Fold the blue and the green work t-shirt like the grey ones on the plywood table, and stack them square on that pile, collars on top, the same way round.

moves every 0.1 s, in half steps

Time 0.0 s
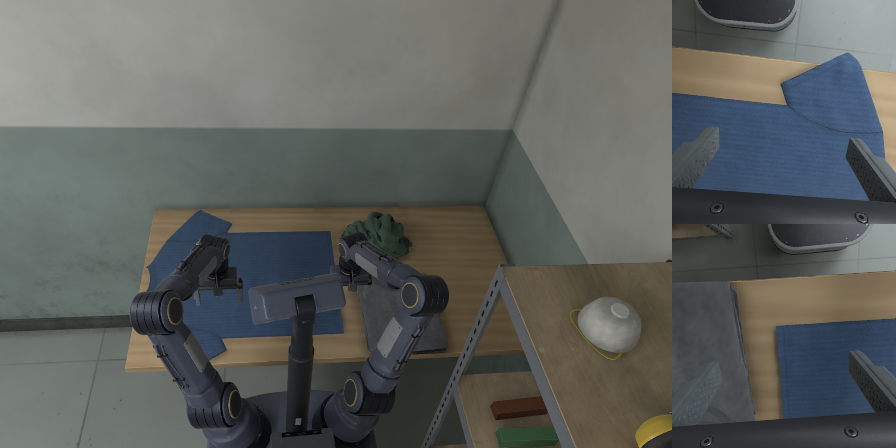C545 R537845516500600500401500487110e575760453 L442841503500600500401500487110e424758431

R500498497500500500460 L500498497500500500460
R499504501500500500460 L492504494500500500460
R496510504500500500460 L480512488500500500460
R494518508 L466524483
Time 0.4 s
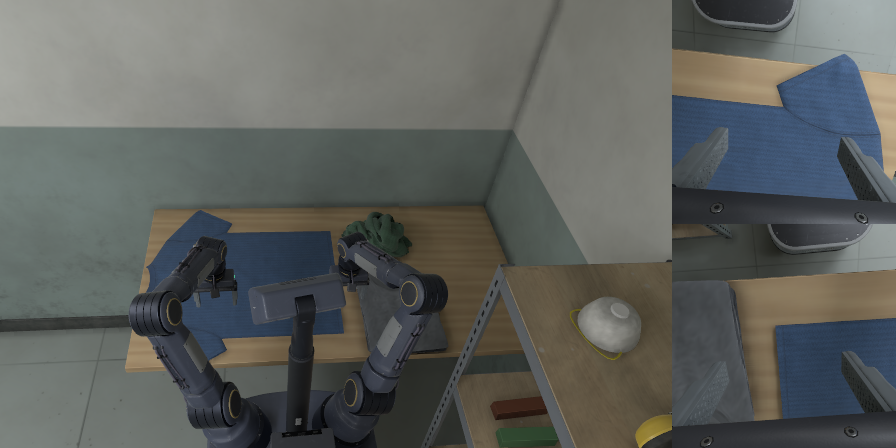C545 R536847517500600500401500487090e574760454 L439843502500600500401500487087e423758430

R491526511500500500460 L454534478500500500460
R490536515500500500462 L447542474500500500465
R488544517 L442548472
R490550518 L441556474
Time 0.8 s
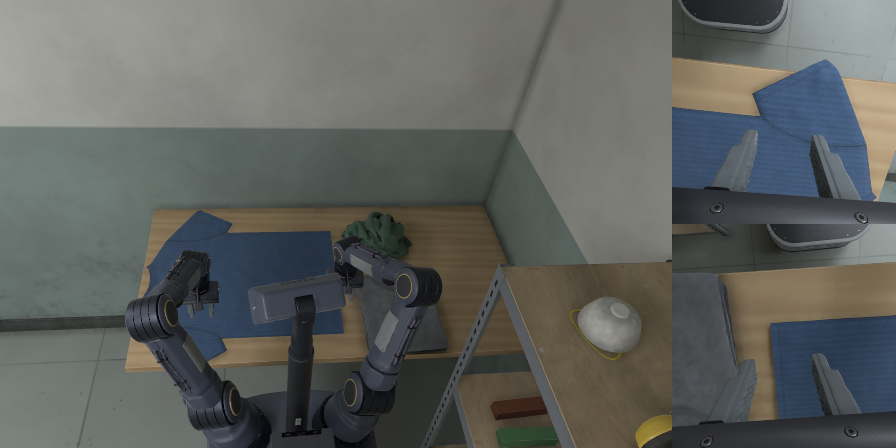C545 R534855521500600499401500487045e572761461 L427853497500600500401500487045e422759427

R488554517 L442562472
R491558514 L448564475
R493564513503500500500 L454570475
R493566510 L462572481
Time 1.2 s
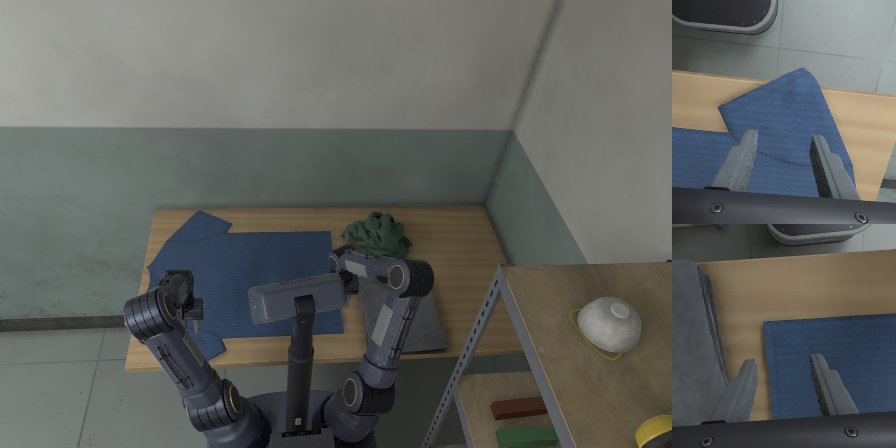C545 R532867524500600500401500487045e569765470 L417866493500600500401500487045e420760430

R494572508 L471576484
R497578506 L479582490
R499578501 L489582494
R500578500 L496580496
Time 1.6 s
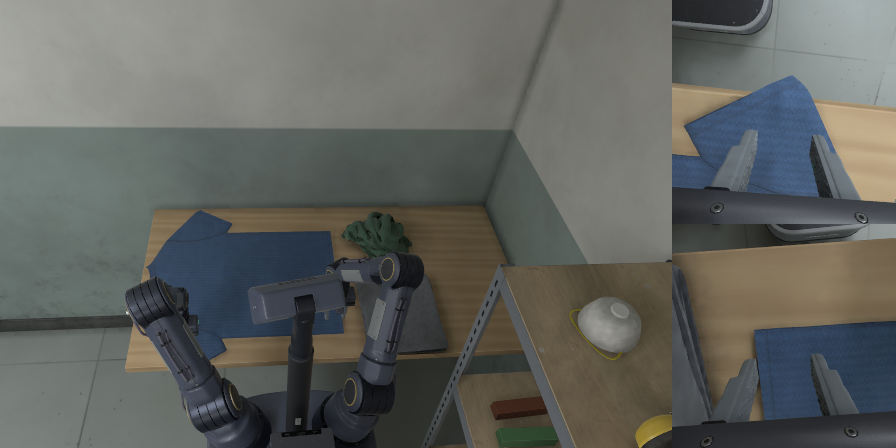C545 R531886525500600500401500487045e566770480 L412886490500600500401500487045e417764442

R500572500 L499572496
R501560499 L500560497
R500548497 L501546499
R500528497 L501528499
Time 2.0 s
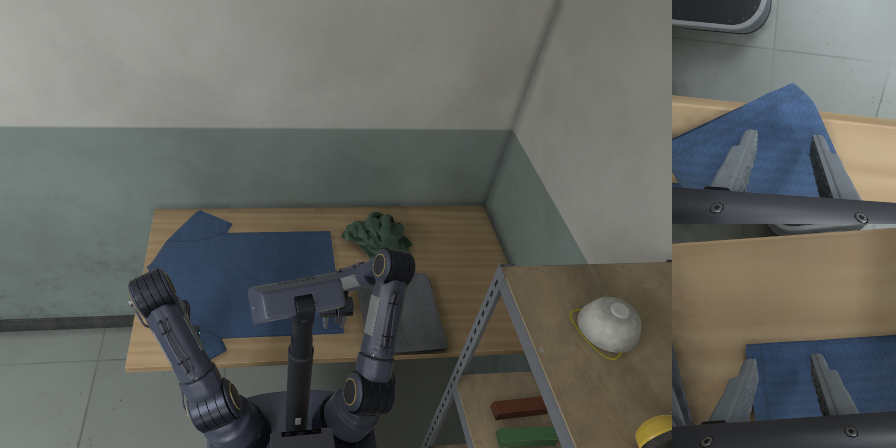C545 R531898526500600500401500487045e562776489 L412898490500600500401500487045e415769453

R500512497
R501500499
hold
hold
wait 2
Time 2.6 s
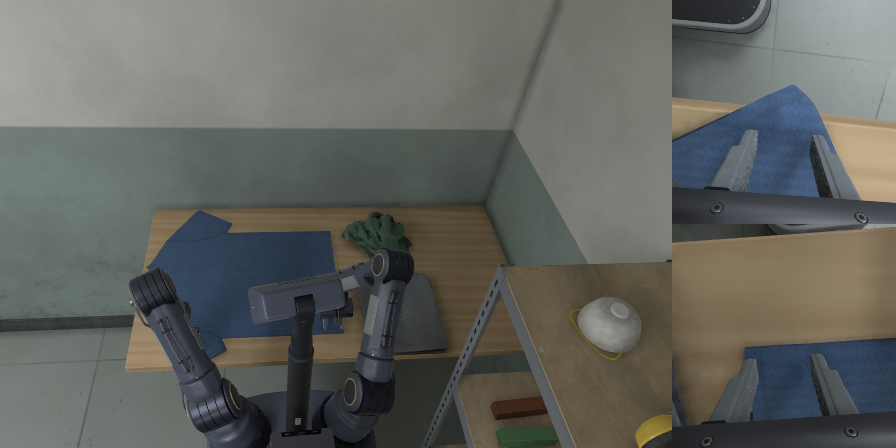C545 R531899526500600500401500487045e562777489 L412899490500600500401500487045e414770454

L501496499
R501496499
hold
R500498497
hold
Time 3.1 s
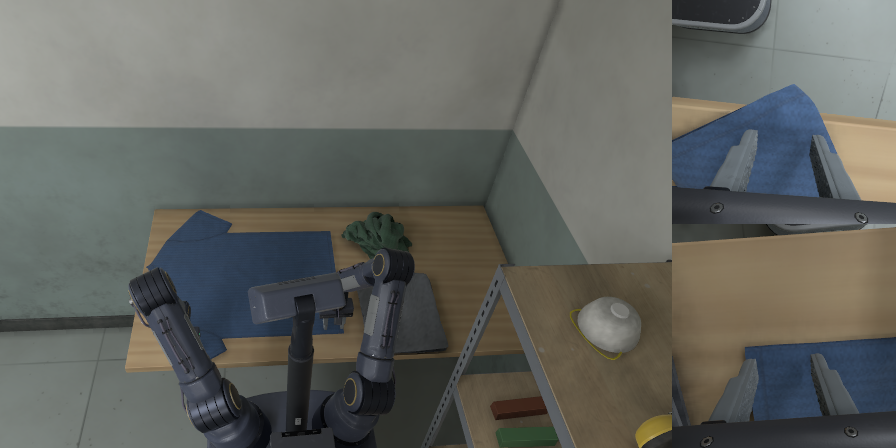C545 R531898525500600500401500487045e562777489 L412898490500600500401500487045e414770454

R500504497 L500504497
R499518499 L501518499
R497530500 L501528499
R499524499 L500522500
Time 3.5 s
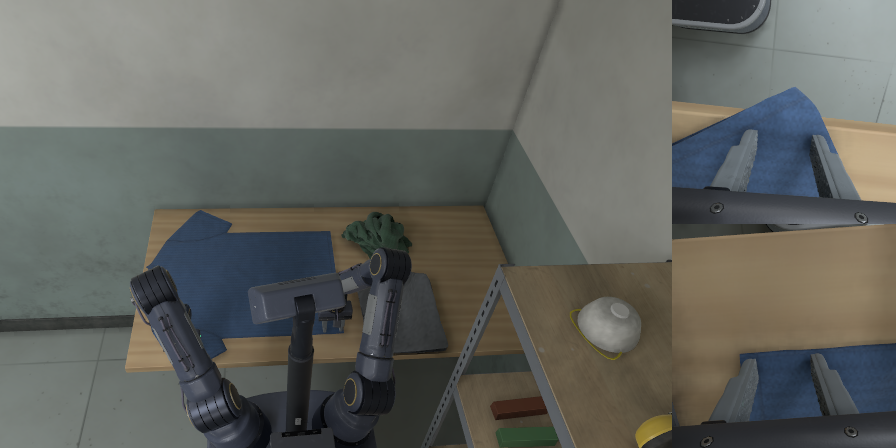C545 R530903526500600500401500487045e560779492 L412902490500600500401500487045e414772457

R501510499 L499510499
R501504499 L500504497
R501504499 L501504499
R501504499 L501504499
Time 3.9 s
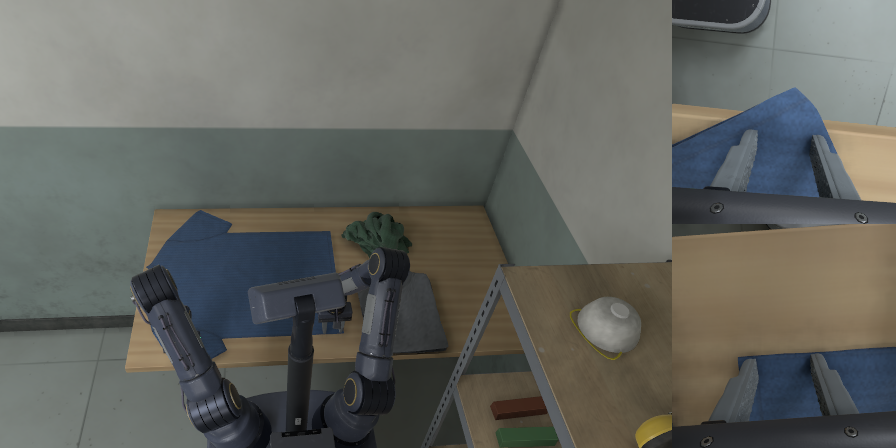C545 R531904526500600500401500487045e560780493 L412904490500600500401500487045e414773459

R501504499 L501504499
R500504497
R500506497 L501504499
hold
R501504499
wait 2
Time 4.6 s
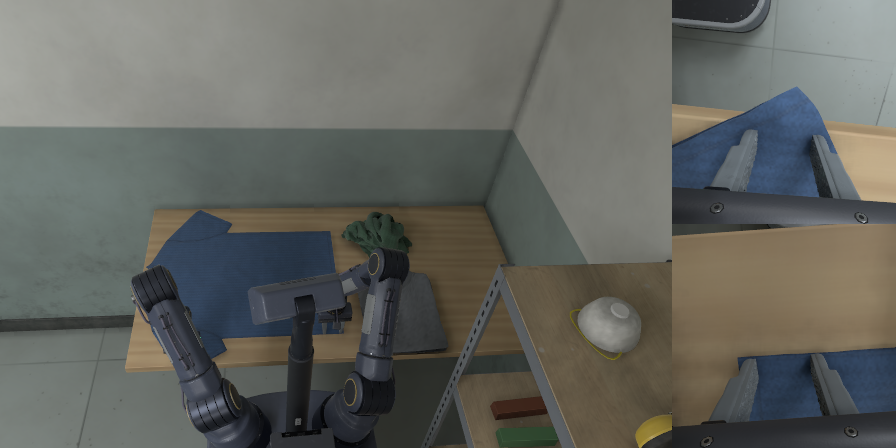C545 R530904526500600501401500487045e559780493 L412904490500600500401500487045e414774459

hold
L501502499
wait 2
R500504497499500501490 L500502497500500500490
R500502497499500501490 L501502499500500500490
R501504499500500500490 L501504499500500500490
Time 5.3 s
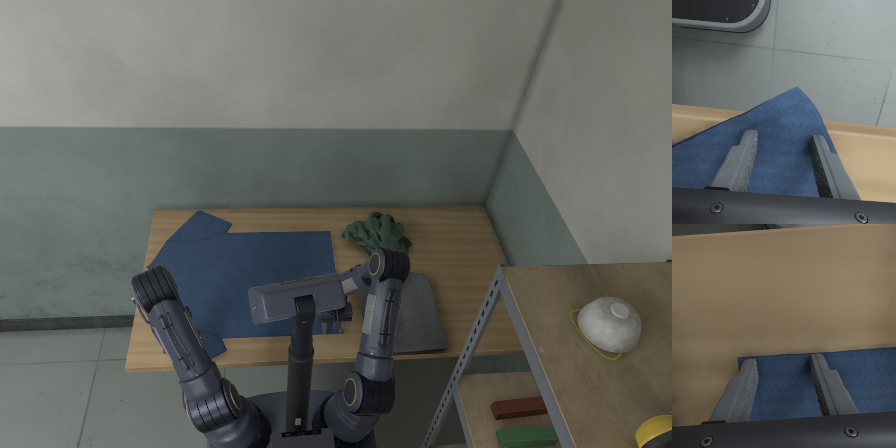C545 R530904526500600500401500487045e560780493 L412904490500600500401500487045e414774459

hold
R500502497500500500490 L500502497
R500504497500500500490 L500502497500500500490
R500504497500500500490 L500504497500500500490
R500504497499500501490 L500504497500500500490
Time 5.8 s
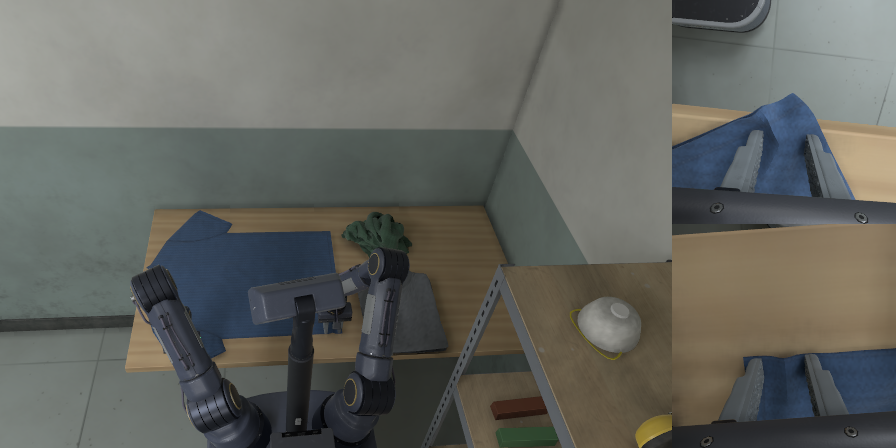C545 R530904526500600501401500487030e559780493 L412904490500600500401500487029e413774459

hold
R503504497500500500490 L500502497500500500490
R500504497500500500490 L500502497500500500490
R500504497500500500490 L500504497500500500492
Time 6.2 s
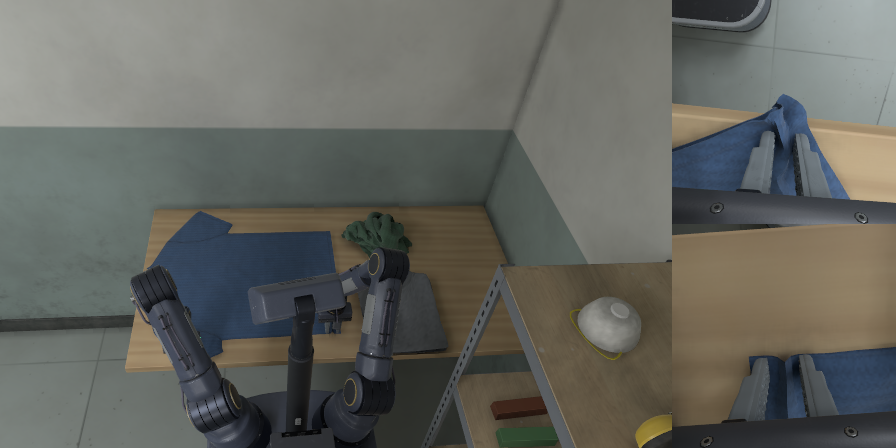C545 R530904526500600501401500487025e559780493 L412904490500600500401500487016e413774459

L500504497499500501492
L500504497499500501492
R503502497497500500492
R503504497499500499492 L500502497500500500495
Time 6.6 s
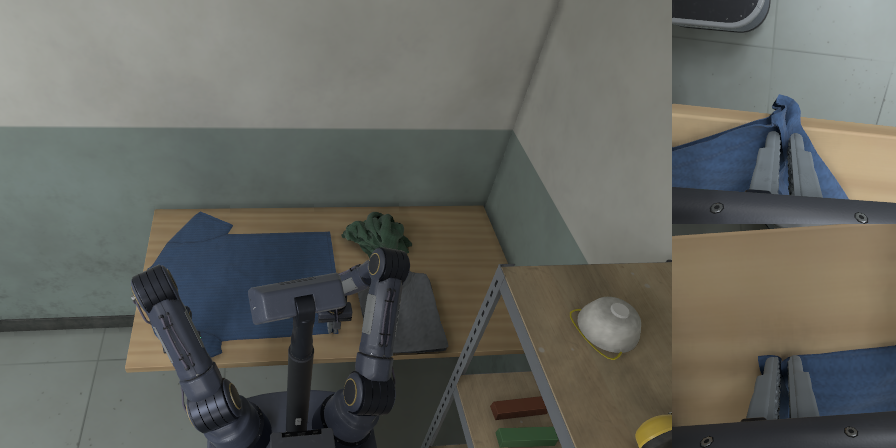C545 R530904526500600500401500487006e560780493 L412904490500600500401500488007e414774459

R501504499500500500495
L500504497
hold
hold
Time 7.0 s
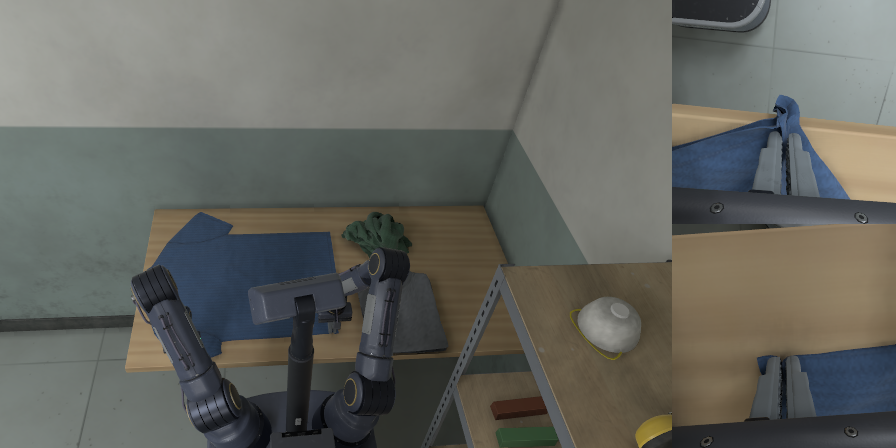C545 R530904526500600500401500487003e560780493 L412904490500600500401500488004e414774459

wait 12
L500502497
hold
hold
R502494493 L500492492
R503482489 L502480487
R503466480 L502466479
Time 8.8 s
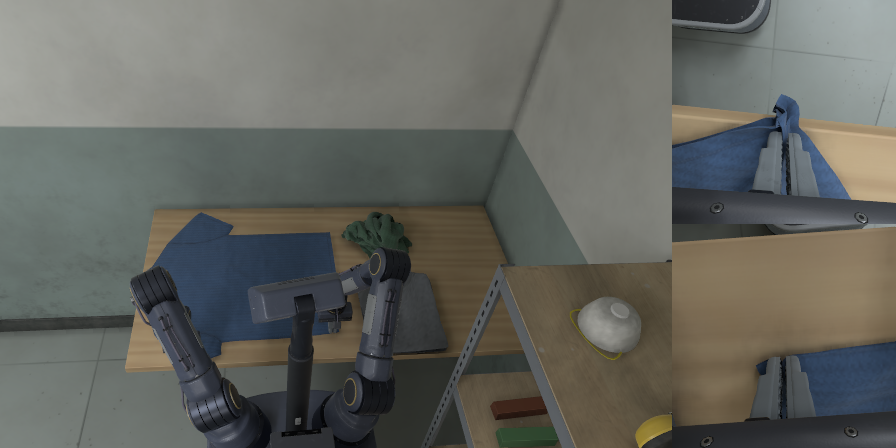C545 R531902524500600500401500487003e560779492 L412902489500600500401500488004e414772457

R505460473 L503460472
R506464460 L505464459
R508474448499500499500 L505474445497500500500
R509482438496500499500 L507484438
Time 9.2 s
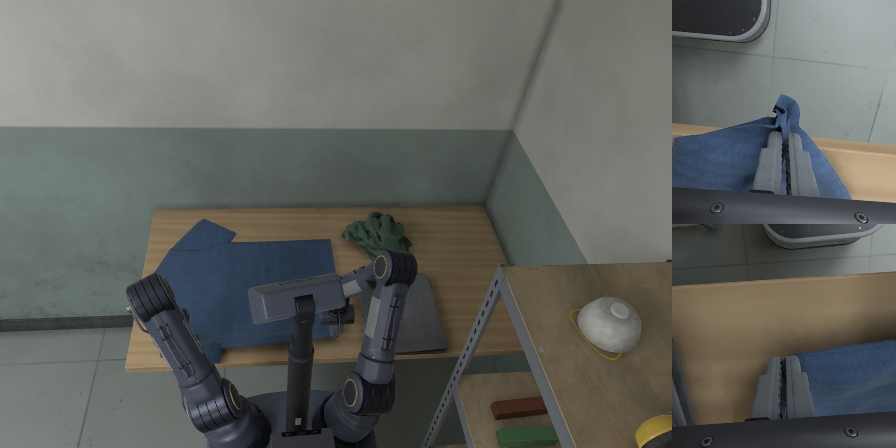C545 R532895515500600500401500487003e562772484 L413895480500600499401500488004e415766447

R511488437 L507488435496498499500
R511492437494500500500 L507490435494498500500
R511494434493500498500 L507492432493500501500
R511494434493500498500 L508494434494500500500
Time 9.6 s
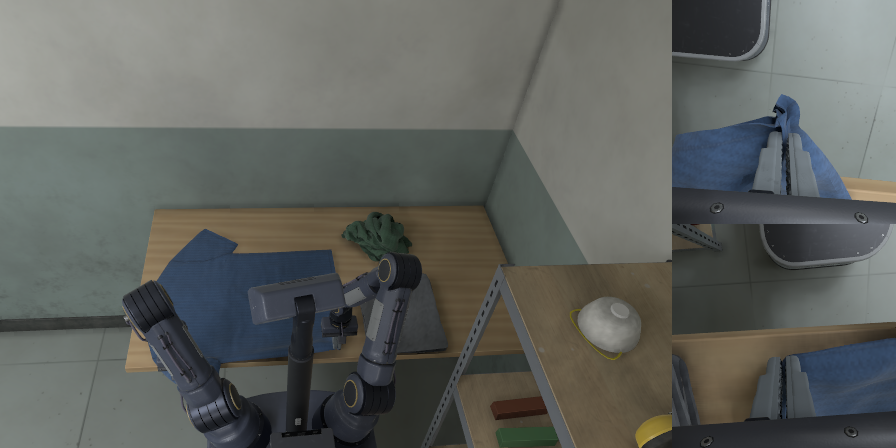C545 R534894503501600496401500487003e564768478 L415893468500600496401500487004e417763438

R512496435493500498500 L507496435493500498500
R511498439494500500500 L506498441493500498500
R509498446494500500500 L505498445493500501500
R508498456494500500500 L505498456494500500500
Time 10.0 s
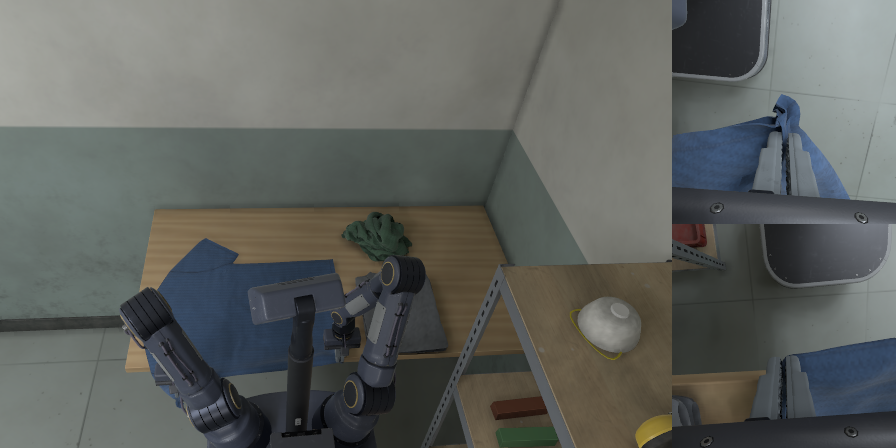C545 R536893489501600491401500487003e565765473 L416893454501600491401500487004e418761432

R508498468496500499500 L505498468
R505500482 L502500482
R502500493
L499498499499500501500
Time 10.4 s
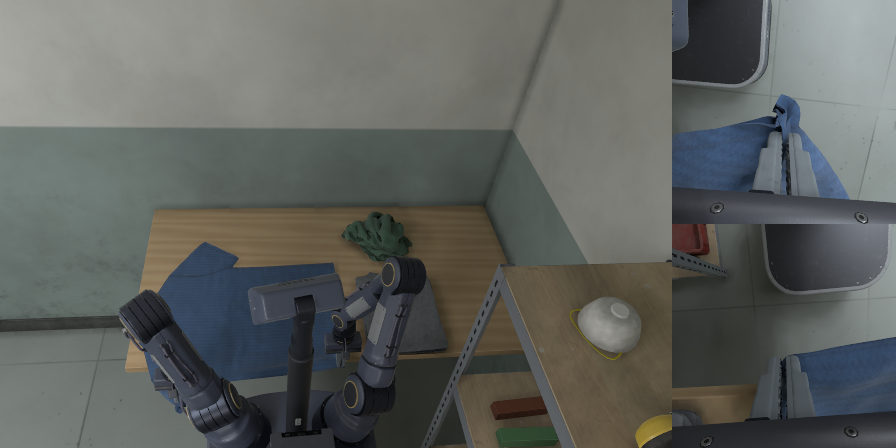C545 R536893486502599490401500487003e565765472 L417893451502600490401500487004e418761430

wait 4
L500500497
hold
hold
L500500497
hold
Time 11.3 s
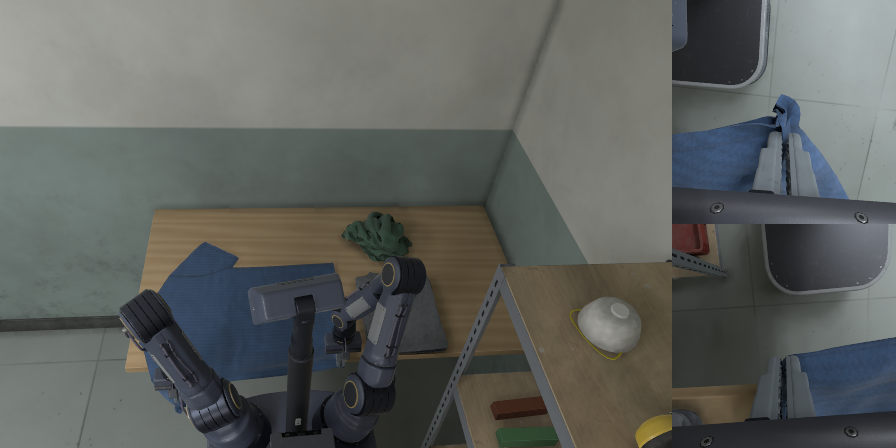C545 R536893486502599490401500487003e565765472 L416893451501599490401500487004e418761430

hold
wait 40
R501496499497500500500 L499484501497498500500
R501494501492500500500 L498468507492498500500
R501492504487500498500 L498456516487500498500
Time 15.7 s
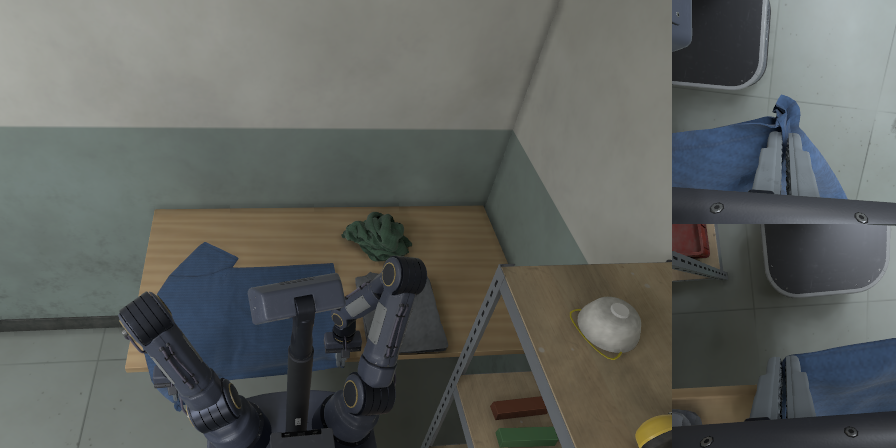C545 R536893486501599488401500487003e566765473 L416891451501599488401500487004e419760427

R500492506483500497500 L498446524484500498500
R500490506480500497500 L497442531480500497500
R498490507476500498500 L495440538477500497500
R500492508475500497500 L495444547475500497500
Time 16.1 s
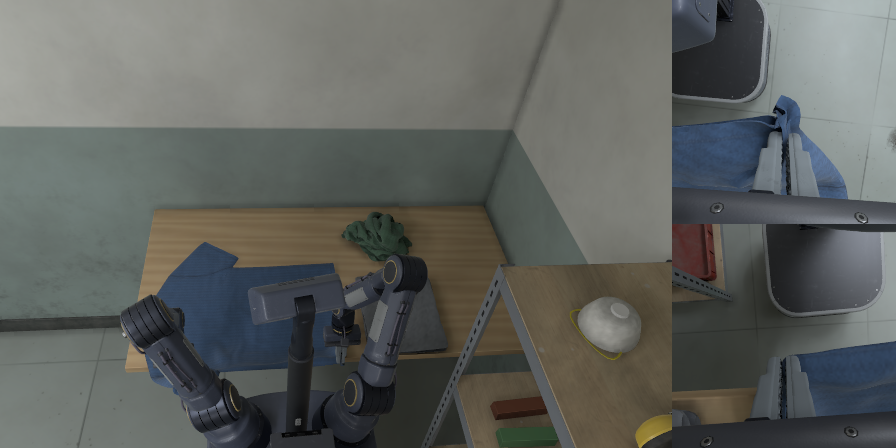C545 R536891488503596473401500487003e567768477 L415878458504596474401500487004e420759426

R500492508475500497500 L496448554475500497500
R500494508479500498500 L495460552476500498500
R500496506482500498500 L495468549479500498500
R501498504486500497500 L495478541484500498500
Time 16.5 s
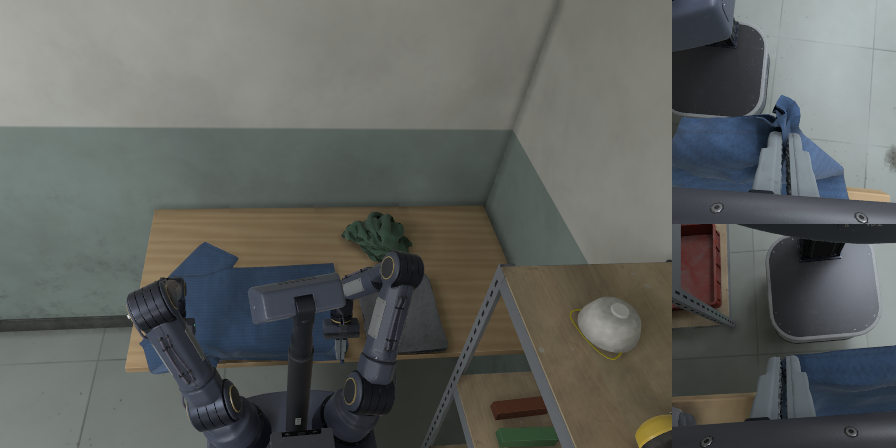C545 R536889490505590457401499488003e566773484 L414869470506590457401500487004e419762438

R500498503489500497500 L495484532490500498500
L498492516494500500500
R501498499497500500500
hold
